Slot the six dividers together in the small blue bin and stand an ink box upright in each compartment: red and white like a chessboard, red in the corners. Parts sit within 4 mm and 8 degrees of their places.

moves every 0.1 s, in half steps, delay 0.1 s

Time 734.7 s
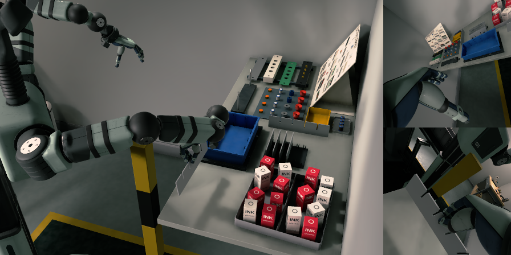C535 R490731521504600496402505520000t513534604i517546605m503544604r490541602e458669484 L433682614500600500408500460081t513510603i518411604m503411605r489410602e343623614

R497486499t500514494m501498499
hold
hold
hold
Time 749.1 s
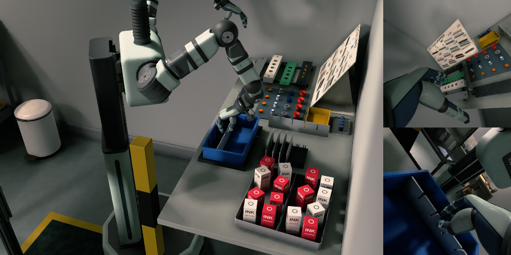C535 R526749590496600501402495521010t513528604i518551605m504551605r489551602e520642581 L541682692499600500401499484081t513510603i518411604m503411605r489410602e453623714

R515444501500510500500
R533458506500520500500
R550476511501530502500
R559492515501536502500
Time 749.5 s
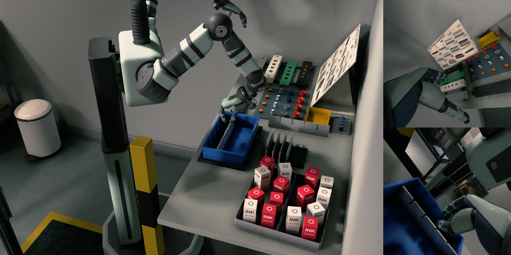C535 R529737591496600501404496528010t513528604i518551605m504551605r489551602e516635575 L540682692500600500401500484081t513510603i518411604m503411605r489410602e453623714

R563500513500538500500
R563500513502538499500
R562498516502538499500
R562498516502540499500
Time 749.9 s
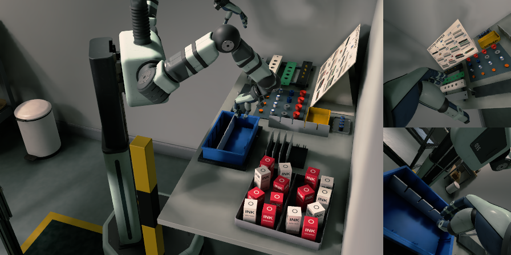C535 R543737594495600503416495553010t513528604i518551605m504551605r489551602e521641563 L541682692499600500401499484081t513510603i518411604m503411605r489410602e453623714

R562498516502540499500
R562498516500538500500
R562498518500538500500
R562498518502538499500
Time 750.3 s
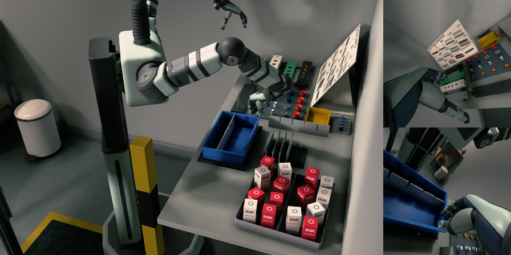C535 R555736597496600504432494573010t513528604i518551605m504551605r489551602e525649556 L540682692500600500401500484081t513510603i518411604m503411605r489410602e453623714

R562498516502538499500
R562500516500538500500
R562500516500538500500
R562498516501538497500
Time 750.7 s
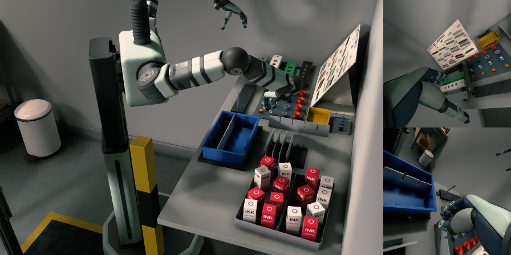C535 R569736601497600506456494589010t513528604i518551605m504551605r489551602e527656554 L540682692500600500401500484081t513510603i518411604m503411605r489410602e453623714

R562498516501540497500
R560498516502540499500
R560498516500538500500
R562500516500538500500
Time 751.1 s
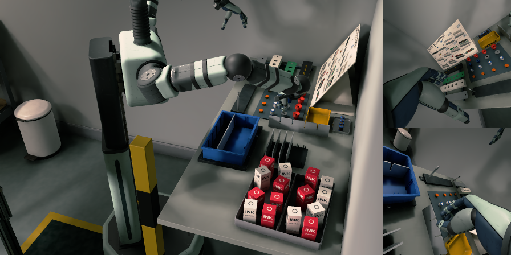C535 R585737605499600507487493599010t513528604i518551605m504551605r489551602e530662555 L540682692500600500401500484081t513510603i518411604m503411605r489410602e453623714

R560504516502538499500
R553512514502534499500
R537526509500524500500
R516536505499512498500
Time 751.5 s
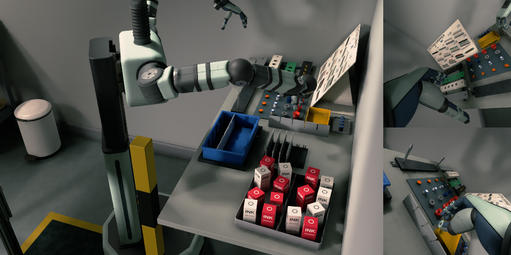C535 R598738608500600507514493599010t513528604i518551605m504551605r489551602e532669559 L540682692500600500401500484081t513510603i518411604m503411605r489410602e453623714

R503524501
R497506499
hold
R496498499500500500500
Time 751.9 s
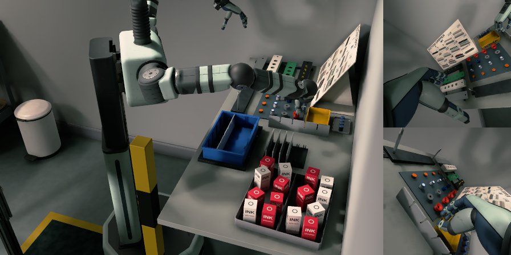C535 R601743609501600507519493598010t513528604i518551605m504551605r489551602e533673561 L540682692500600500401500484081t513510603i518411604m503411605r489410602e453623714

R497502499
R500514494
R500528487
R501536489
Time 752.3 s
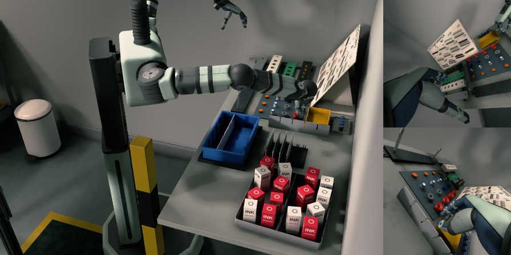C535 R601744608501600507519493598010t513528604i518551605m504551605r489551602e533674561 L540682692500600500401500484081t513510603i518411604m503411605r489410602e453623714

R499538496
R496536499
R496532499
R496518501
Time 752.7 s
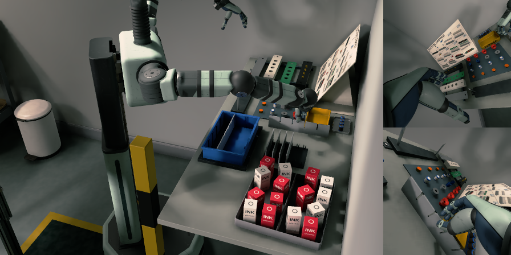C535 R601753607501600507519493598010t513528604i518551605m504551605r489551602e534681561 L540682692500600500401500484081t513510603i518411604m503411605r489410602e453623714

hold
hold
hold
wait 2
R495496497
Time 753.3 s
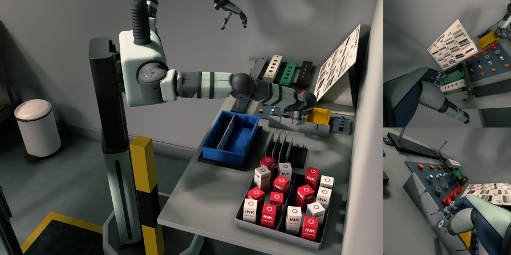C535 R601755607501600507519493598010t513528604i518551605m504551605r489551602e534683562 L540682692500600500401500484081t513510603i518411604m503411605r489410602e453623714

hold
hold
hold
Rt500503500i500496500m500497500r500496500
Rt500505500i500494500m500496500r500495500
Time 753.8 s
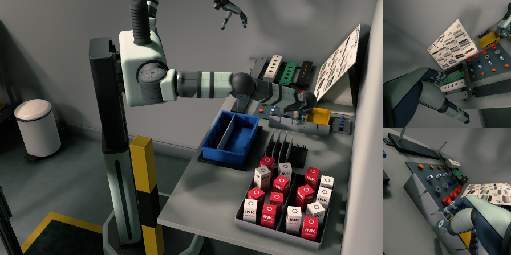C535 R601755607501600507519493598010t513528604i518551605m504551605r489551602e534683562 L540682692500600500401500484081t513510603i518411604m503411605r489410602e453623714

Rm500496500r500495500
Rt500505500i500494500m500495500r500495500
Rt500499500i500498499m500495500r500495500
Rt500499500i500499499m500495500
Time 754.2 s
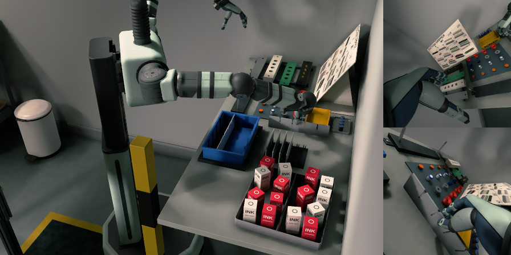C535 R601755607501600507519493598001t513532605i518546606m504545605r489545602e534683562 L540682692500600500401500484081t513510603i518411604m503411605r489410602e453623714

Rt500507497i499494497m500500499r500495500
Rt501515494i499492497m500500498
Rt502520493i499490497m500499498
Rt502518493m500497498r501496498
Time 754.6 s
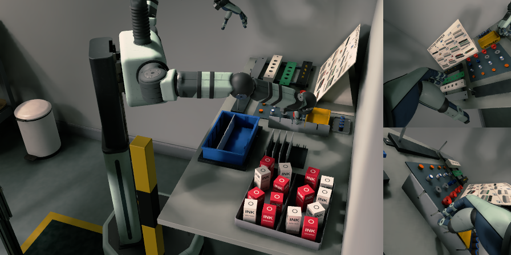C535 R601755607501600507519493598000t513532604i517544605m504544605r489541603e534683562 L540682692500600500401500484081t513510603i518411604m503411605r489410602e453623714

Rt502516494i500489496
hold
Rt501515494i499488495
hold
hold
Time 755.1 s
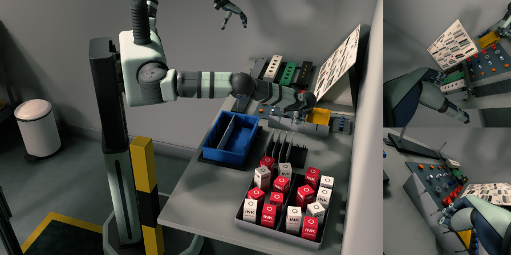C535 R601755607501600507519493598000t514534604i519545606m503543604r489540602e534683562 L540682692500600500401500484081t513510603i518411604m503411605r489410602e453623714

hold
R497492499
R497480499
R497468499
R495462497t500516493m500499499
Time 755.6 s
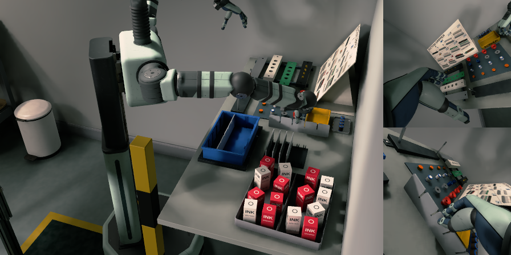C535 R601753607501600507519493598000t514534604i517545606m503543604r489540602e534681561 L540682692500600500401500484081t513510603i518411604m503411605r489410602e453623714

R495452497
R497436499
R497426499
R496422499
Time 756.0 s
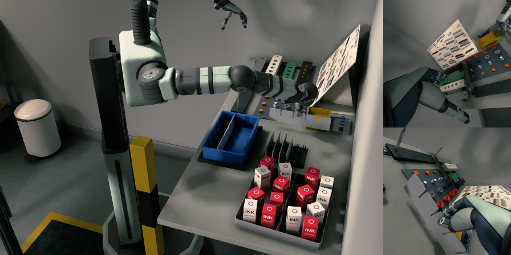C535 R601743607501600507519493598000t514534604i517545606m503544604r489540602e533674560 L540682692500600500401500484081t513510603i518411604m503411605r489410602e453623714

R496430499
R497444499
R496466499t499515493m500499500
hold
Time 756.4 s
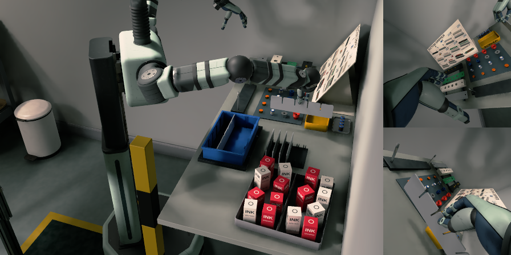C535 R601730607501600507519493598000t514534604i517545606m503544604r489540602e531665559 L540682692500600500401500484081t513510603i518411604m503411605r489410602e453623714

hold
hold
hold
B499500500
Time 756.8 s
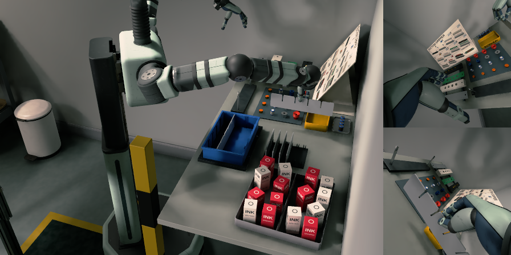C535 R601727607501600507520493598000t513533604i517545606m503544604r489540602e531664559 L541682692500600500401500484081t513510603i518411604m503411605r489410602e453623714

B491502500
B476506499
B461510498
B454511498
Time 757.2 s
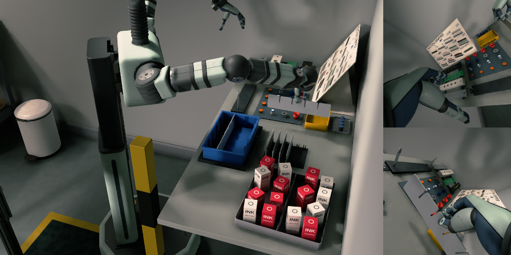C535 R598729607500600507520493598000t513533604i517545606m503544604r489540602e526663559 L538683692499600500401499484081t513510603i518411604m503411605r489410602e448623715

B455511499
B463509499
B478505499
hold
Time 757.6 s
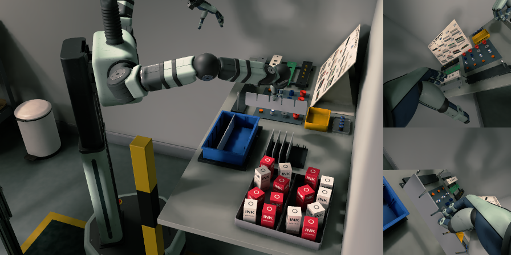C535 R574726608502600507520493598000t513533604i517545606m503544604r489540602e507664560 L513681693501600500401501485081t513510603i518411604m503411605r489410602e430623716

hold
hold
hold
Rt498515494m500500501
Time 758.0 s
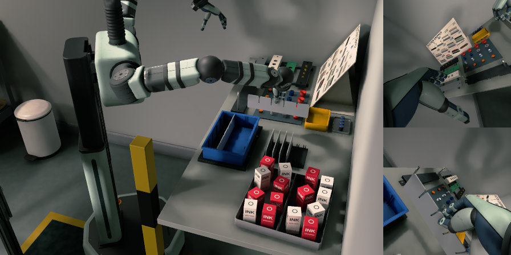C535 R577728607500600507520493598000t513533604i517545606m503544604r489540602e506665560 L518683693499600500401499485081t513510603i518411604m503411605r489410602e429623716

hold
hold
Rt499516494i499488495m501497498r501496498
hold
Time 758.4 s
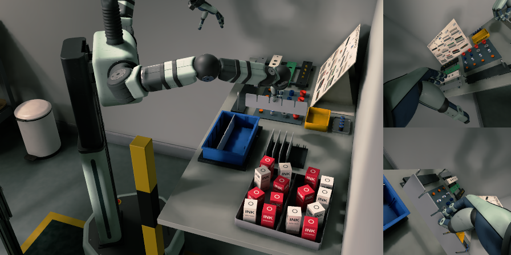C535 R575727608501600507520493598000t512533604i517545606m503544605r489540602e505664560 L515682693500600500401500485081t513510603i518411604m503411605r489410602e428623716

hold
R488496495500508500500
R479496492500516500500i501487494m500499499r501498499
R473496488502526499500
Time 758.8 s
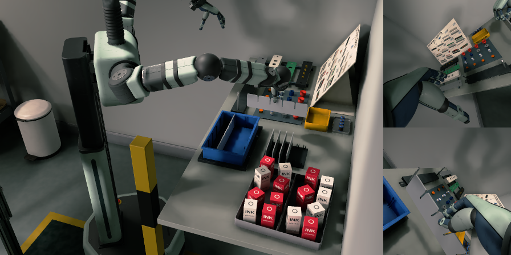C535 R575727607501600507524493597000t512533604i516545606m504543604r489539602e505662559 L516682693499600500401499485081t513510603i518411604m503411605r489410602e428623716

R472498484502532499500
R469500483500534500500i499489495
R467500483501536502500
R467500483501536502500
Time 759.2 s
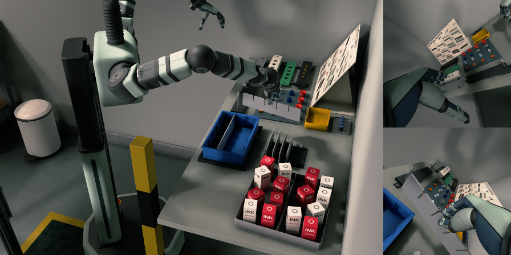C535 R569727604503600508546492588000t512533604i517544605m504544604r489540602e500652553 L516682693500600500401500485081t513510603i518411604m503411605r489410602e428623716

R467498483500536500500
R465498484500536500500
R465498484502536499500
R467500483502536499500
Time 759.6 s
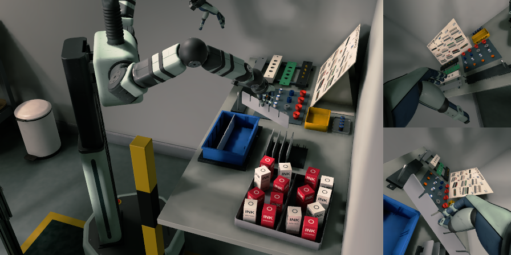C535 R562727601504600508568491572000t512533604i517544605m504544604r489540602e494644548 L516682693500600500401500485081t513510603i518411604m503411605r489410602e428623716

R467500483500536500500
R468500485501536502500
R468500485501534502500t501516493m500499500r501496498
R468498485500536500500
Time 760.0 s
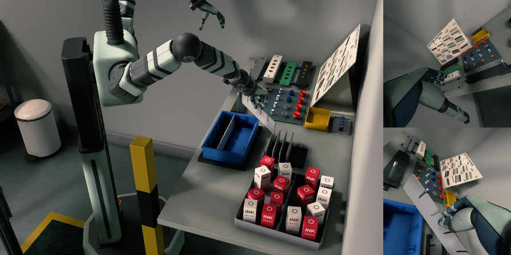C535 R556728598506600508586491551000t512533604i517544605m504544604r489540602e489638546 L516682693500600500401500485081t513510603i518411604m503411605r489410602e429623716

R468498485502536499500
R468500485503536501500e492486507
R467502483501536502500
R467500483500536500500
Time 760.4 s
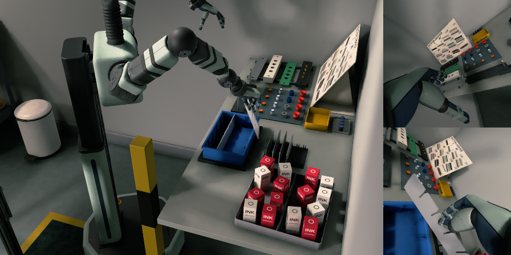C535 R549728594507599507596491526000t512533604i517545605m504544604r489540602e486634547 L516682693500600500401500485081t513510603i518411604m503411605r489410602e429622716

R468498485500536500500
R468500485501536502500
R468500485503536501500
R468506485502534499500
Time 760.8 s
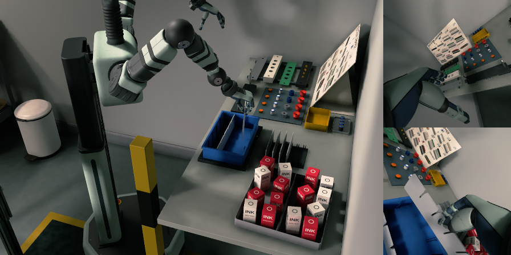C535 R544728592508599506600492503000t512533604i517545605m504544604r489540602e484630553 L516682693500600500401500485081t513510603i518411604m503411605r489410602e429622716

R472512486500532500500
R482524491500522500500
R491534497
R497524499
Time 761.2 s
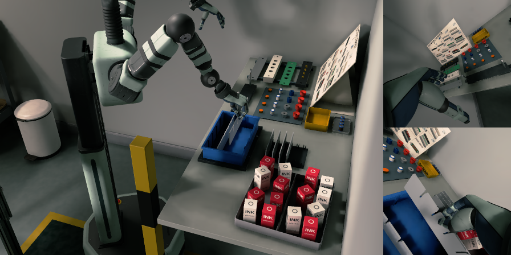C535 R538732589510599505598492480000t512533604i517545605m504544604r489540602e485629562 L516682693500600500401500485081t513510603i518411604m503411605r489410602e429622716

R499508498
hold
hold
hold
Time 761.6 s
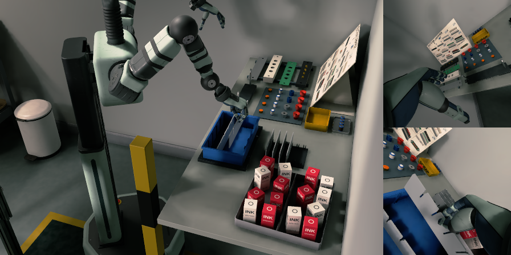C535 R538734589510599505598492480000t512533604i517545605m504544604r489540602e487631563 L516682693500600500401500485081t513510603i518411604m503411605r489410602e429622716

R497502499503498501500
R499508496504496501500
R500510494506496500500
R498510494
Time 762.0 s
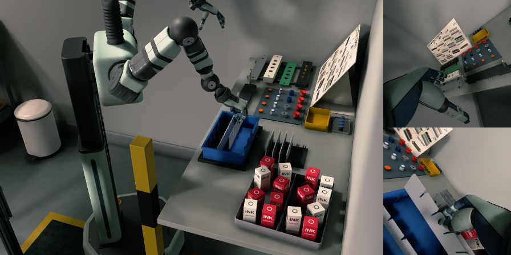C535 R538736589509599507598492482000t512533604i517545605m504544604r489540602e487631561 L516682693500600500401500485081t513510603i518411604m503411605r489410602e429622716

R497510497
R496510501
R498510501
R498510501
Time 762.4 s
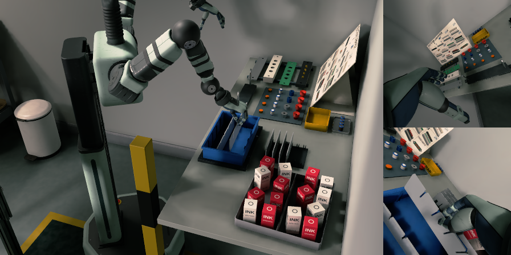C535 R538738589509599508598493482000t512533604i517545605m504544604r489540602e489633560 L516682693500600500401500485081t513510603i518411604m503411605r489410602e429622716

R497508497
R496506495498500501500
R496506495496500501500
R497508499494500502500
